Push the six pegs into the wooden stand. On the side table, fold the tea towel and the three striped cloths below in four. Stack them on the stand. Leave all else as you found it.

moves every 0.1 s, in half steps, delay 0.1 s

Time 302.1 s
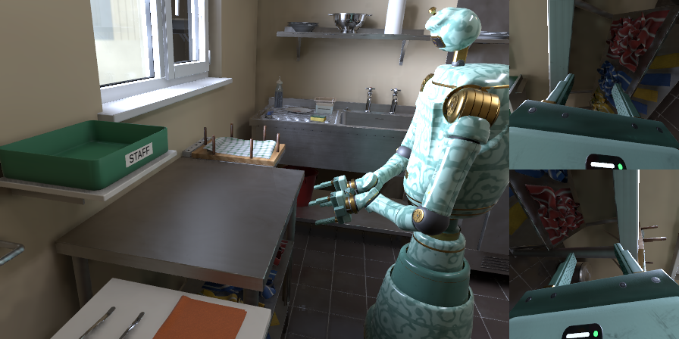C520 R569656602410538523464407509070e671619635 L559657562410538523537592491070e627618482

R501540501e511546491 L501540499e514546503
R500540500e508546491 L501540499e513546501
R500538500500500500500e507544493 L500538500e510546501
R501538499e508544491 L500540500e511546503
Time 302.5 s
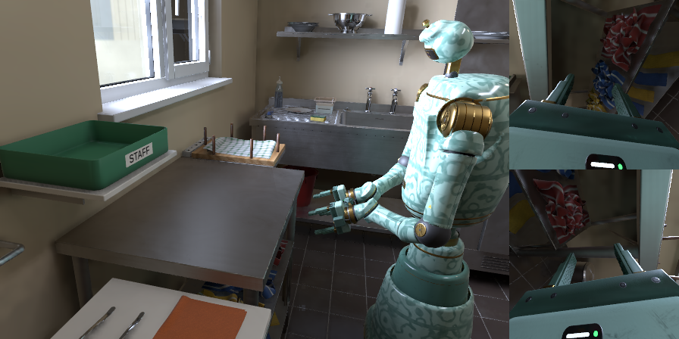C520 R569666602410538523463407510070e673629633 L559667562410538523537592491070e631629483

R501542499e508544491 L500542500e511546503
R500538500e507544493 L501538501e511544503
R500538500e507544493 L501538501e511544503
R500540500e508544491 L500540500500500500500e511544503
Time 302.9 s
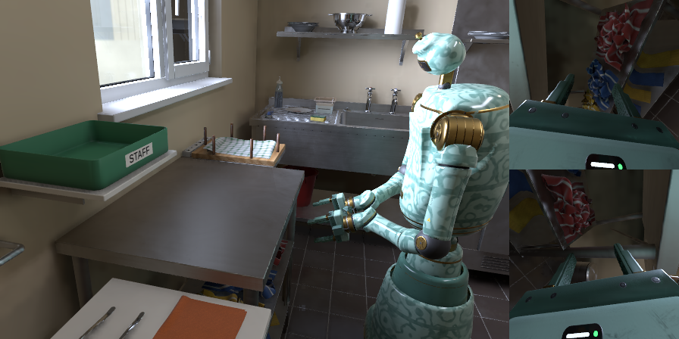C520 R569675601410538523463408509070e675638631 L559676562410538523537592491070e633639483

R500540500e508544491 L501540499e511544503
R500542500e507544490 L500542500e511544503
R500542500e508542488 L500542500e511544505
R501538501e510542490 L500538500e513542504
